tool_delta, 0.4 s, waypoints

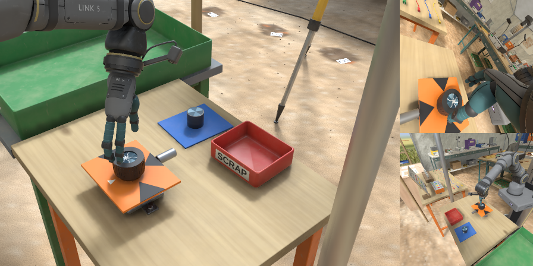R -123 496 612, 0 100 0, -23 0 -97, 74, tips 13 -4 104, 18 83 106, 3 82 105. Base. Camera 616, 0 61 79, 100 -1 0

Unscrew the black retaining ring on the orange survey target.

R499500538500500583501t500500500i500500499m500499500 B500500500
